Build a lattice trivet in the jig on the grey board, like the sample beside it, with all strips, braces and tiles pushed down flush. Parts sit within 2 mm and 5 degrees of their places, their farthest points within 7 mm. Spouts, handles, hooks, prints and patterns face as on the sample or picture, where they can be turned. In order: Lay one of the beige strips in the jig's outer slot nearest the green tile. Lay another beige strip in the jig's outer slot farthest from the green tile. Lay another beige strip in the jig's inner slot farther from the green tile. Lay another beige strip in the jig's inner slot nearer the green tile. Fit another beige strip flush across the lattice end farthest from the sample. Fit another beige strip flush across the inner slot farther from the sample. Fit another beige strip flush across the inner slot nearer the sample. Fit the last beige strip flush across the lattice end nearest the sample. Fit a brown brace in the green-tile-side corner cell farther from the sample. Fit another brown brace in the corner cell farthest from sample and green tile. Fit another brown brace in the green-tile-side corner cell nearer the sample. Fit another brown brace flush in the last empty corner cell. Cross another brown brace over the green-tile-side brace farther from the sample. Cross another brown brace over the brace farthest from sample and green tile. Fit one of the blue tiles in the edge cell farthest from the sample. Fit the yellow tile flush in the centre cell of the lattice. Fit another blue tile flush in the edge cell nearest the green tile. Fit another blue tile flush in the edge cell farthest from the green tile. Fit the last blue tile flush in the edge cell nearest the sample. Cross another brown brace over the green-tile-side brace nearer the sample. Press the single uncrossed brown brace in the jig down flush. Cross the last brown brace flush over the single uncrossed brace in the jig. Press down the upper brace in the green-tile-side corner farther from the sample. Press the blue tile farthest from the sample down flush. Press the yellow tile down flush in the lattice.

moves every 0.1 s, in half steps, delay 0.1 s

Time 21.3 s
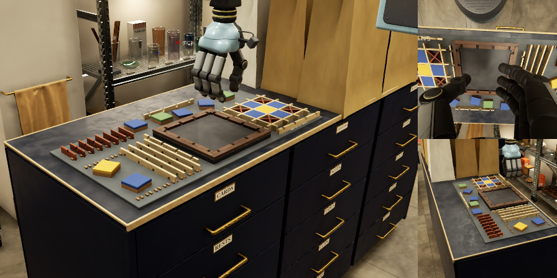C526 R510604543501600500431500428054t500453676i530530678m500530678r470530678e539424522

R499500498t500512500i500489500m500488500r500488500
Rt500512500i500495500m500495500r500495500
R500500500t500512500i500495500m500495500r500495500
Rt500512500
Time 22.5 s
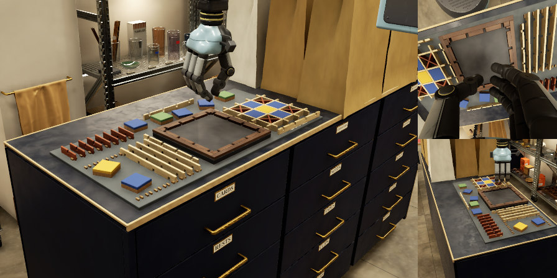C526 R500608556498600499408498460013t500480676i530516678m500516678r470516678e534433525

R448524578500564504500t500502500i500499500m500499500r500499500
R447524576500564504500t500502500i500499500m500499500r500499500
R448524578501564506500t500506498i500497499m500497499r500497499
R448526578503564505500t500500501i500502501m500502501r500502501e466564495
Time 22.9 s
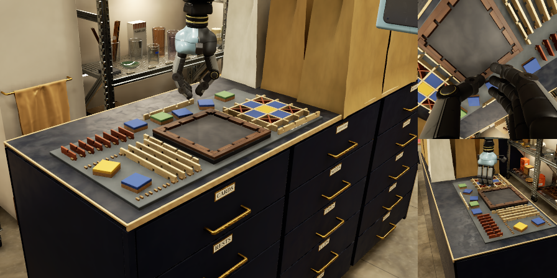C526 R491613571496600499400496499008t500483675i530514678m500514678r470514678e530441526

R447526576503564505500e464568491
R445526573502564504500t500497502i500503501m500503501r500503501
R448528574503564505500
R453534571503558505500
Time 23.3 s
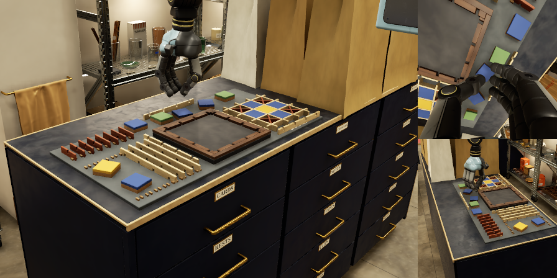C526 R479619588494600503413494549009t500483676i530515678m500515678r470515678e521459525

R459538561504548503500
R469542545504532503500
R480542526504516503500
R494534514
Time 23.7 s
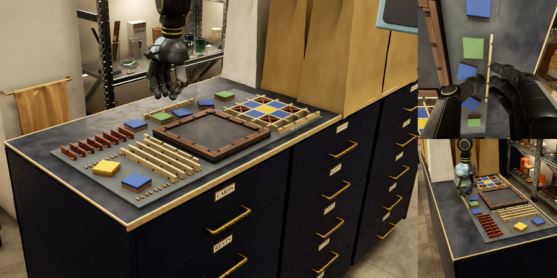C526 R472627598494600506428492569009t500483676i530515678m500515678r470515678e518474526

hold
hold
R500498500
R500500500
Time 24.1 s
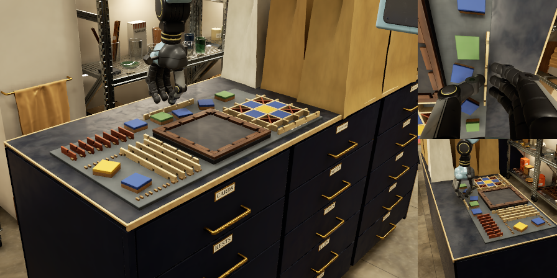C526 R472629599494600506428491569009t500483676i530515678m500515678r470515678e518476527

R501502502
R503506501
R504510500
R504512500
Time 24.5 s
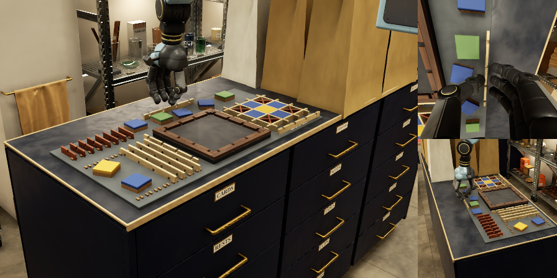C526 R472631599494600507428491569009t500483676i530515678m500515678r470515678e518477527

R504512503
R503512501
R503512501
R503512501
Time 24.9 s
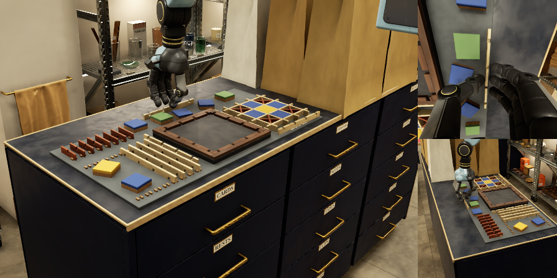C526 R472633599494600506428491569009t500483676i530515678m500515678r470515678e518478528

R503512501
R502512499
R500512500500498500500
R500512500
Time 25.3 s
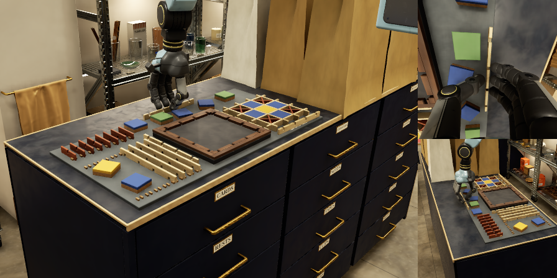C526 R473636599494600506428491569009t500483676i530515678m500515678r470515678e518481528

R500512500
hold
R500500500
Rt500499500
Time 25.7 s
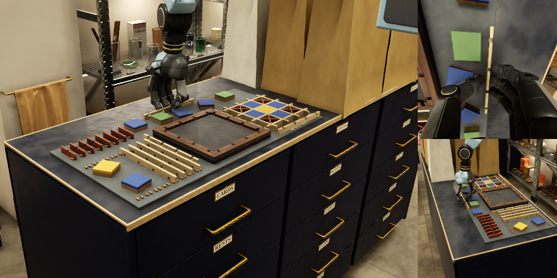C526 R473637599494600506427491568009t500483676i530515678m500515678r470515678e518482529

hold
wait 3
Rt500501500i500498500m500498500r500498500
Rt500504500i500495500m500495500r500495500
Ri500495500m500495500r500495500
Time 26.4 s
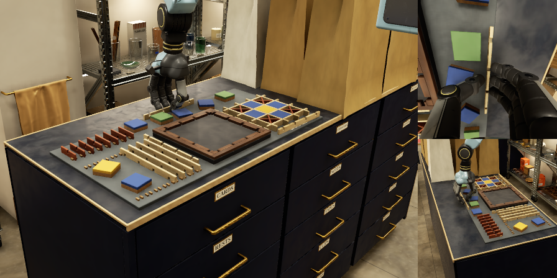C526 R473637599494600506427491568007t500484676i530514678m500514678r470514678e518482529

Rt500504500i500495500m500495500r500495500
Rt500501500i500498500m500499500r500498500
R498500501t500507497i500496498m500496498r500496498
Rt500515493i500492496m500492496r500492496
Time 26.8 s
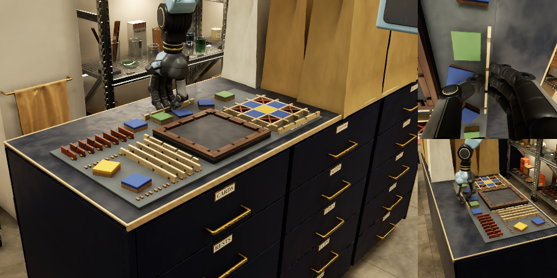C526 R473637599494600506427491568004t500485676i530511679m500511679r470511679e518482529

Rt500522489i500489495m500489495r500489495
hold
hold
R502498499i500489495m500489495
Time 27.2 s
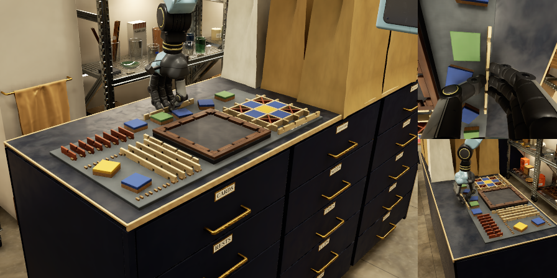C526 R473637599494600506427491568000t500487675i530510678m500510678r470510678e518482529

R502486499
R502472499
R506456490
R516452474
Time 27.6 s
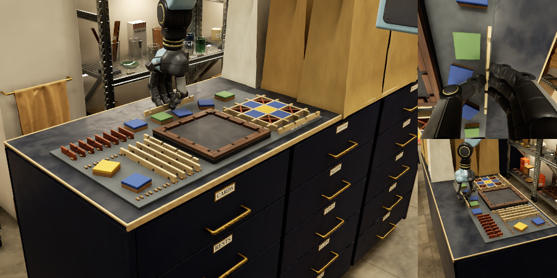C526 R473632599493600507427491568000t500487675i530510678m500510678r470510678e519477528

R531464446
R545482421501498497500
R553494406
R552498404501498497500
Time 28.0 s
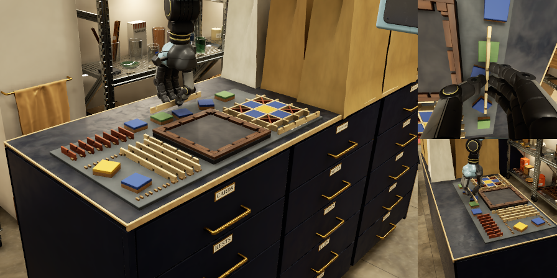C526 R481627584494600507427490567000t500487675i530510678m500510678r470510678e519463522

R551500416501498497500e501454470
R544502428501498497500e500466473
R531508446501498497500
R520514465
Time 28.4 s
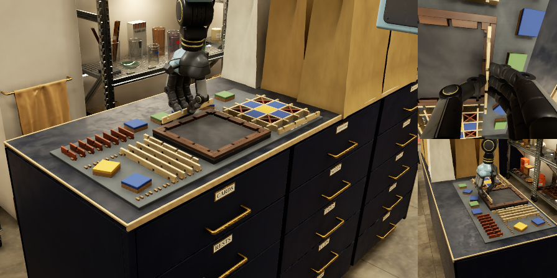C526 R490627569495599509426490566000t500487675i530510678m500510678r470510678e520455518

R510510484
hold
hold
R500500500
hold
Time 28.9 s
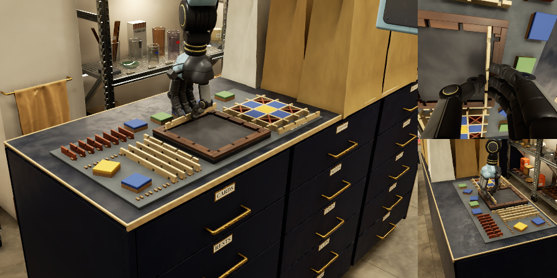C526 R491629567495600508426491566000t500487675i530510678m500510678r470510678e519455518

R498502501500502500500
R498504501500506500500
R498508501500506500500
R499508498
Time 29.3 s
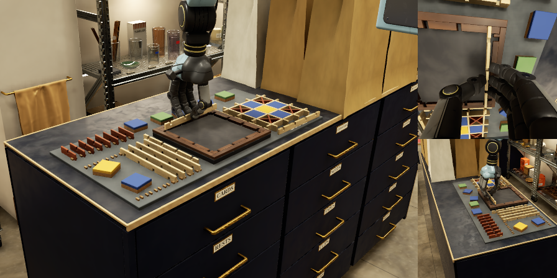C526 R491629567496600508428491568000t500487675i530510678m500510678r470510678e519456517

R498508496
R495504496
R496504497499500503500
R500504500
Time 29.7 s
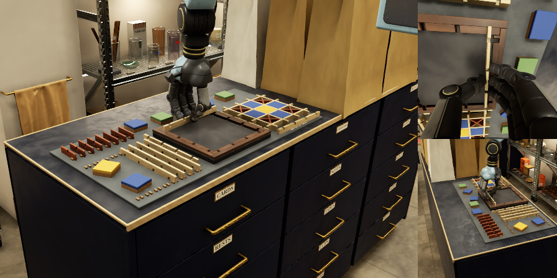C526 R490631566495600508428491568000t500487675i530510678m500510678r470510678e519457518

R503504501497500504500
R501502502497500504500
R501500502497500504500
hold
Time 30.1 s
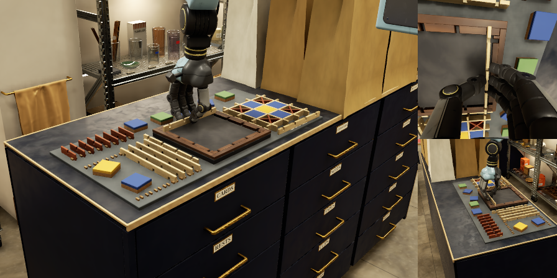C526 R490631567493600507428490569000t500487675i530510678m500510678r470510678e521457522

hold
hold
Rt500511495i500494498m500494498r500494498
R500500500t500501500i500499500m500499500r500499500
Rt500499500i500501500m500501500r500501500
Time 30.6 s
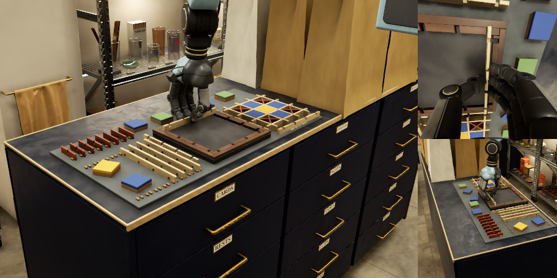C526 R490631567492599507428490569001t500486675i530510678m500510678r470510678e521456523

hold
Rt500500499i500501499m500501499r500501499
Rt500499500m500501500r500501500
Rt500496500i500504500m500504500r500505500
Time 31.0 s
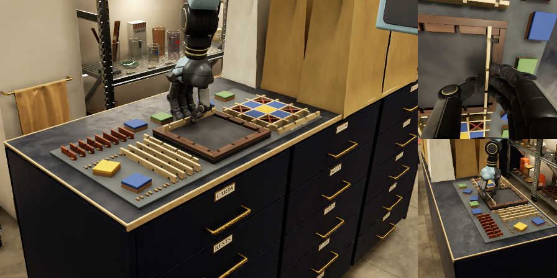C526 R490631567492599507428490569005t500484675i530512678m500512678r470512678e521456523

Ri500504500r500504500
Ri500504500m500504500r500504500
Rt500499500i500503500
Rr500502500
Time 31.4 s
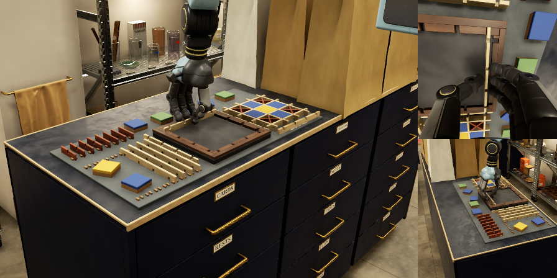C526 R490631567492599507428490569012t500481676i530516678m500516678r470516678e521456523

Rm500501500
hold
R500498500
R502488499500502500500
R504468500500506500500
R517458503500516500500t500499500
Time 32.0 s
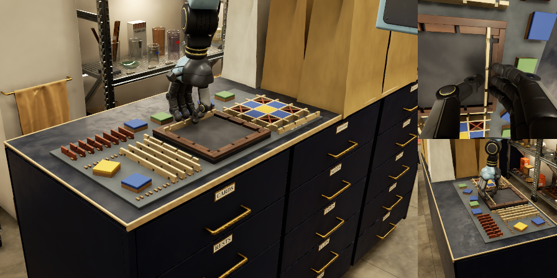C526 R490630567493600507429490569013t500481676i530517678m500517678r470517678e522454522

R535468507499536498500
R552486509499552498500
R558496509500562500500
R561498509500566500500e495496487
